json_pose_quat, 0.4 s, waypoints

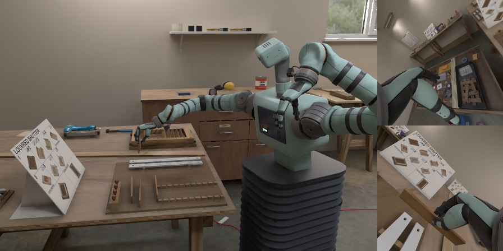R 598 -386 929, 34 -5 -94, 90 -28 33, 1, tips 12 32 104, 20 45 106, 5 47 105. L 342 374 1200, 0 0 -100, -94 -34 1, 81, tips 13 10 103, 18 -89 104, 3 -90 105. Base. Camera 940 1082 1441, -36 -89 -28, -93 38 0
{"right": {"position": [0.598, -0.386, 0.929], "rotation": [0.121, 0.790, 0.588, 0.122], "gripper": 0.001, "thumb": [0.012, 0.032, 0.104], "index": [0.020, 0.045, 0.106], "middle": [0.005, 0.047, 0.105]}, "left": {"position": [0.342, 0.374, 1.200], "rotation": [0.003, 0.818, -0.575, -0.001], "gripper": 0.081, "thumb": [0.013, 0.010, 0.103], "index": [0.018, -0.089, 0.104], "middle": [0.003, -0.090, 0.105]}, "base": [0.000, 0.000, 0.000]}

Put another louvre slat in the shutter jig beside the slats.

{"right": {"position": [0.574, -0.512, 0.929], "rotation": [0.170, 0.783, 0.574, 0.171], "gripper": 0.000, "thumb": [0.013, 0.044, 0.100], "index": [0.018, 0.038, 0.104], "middle": [0.005, 0.041, 0.102]}, "left": {"position": [0.342, 0.373, 1.200]}}
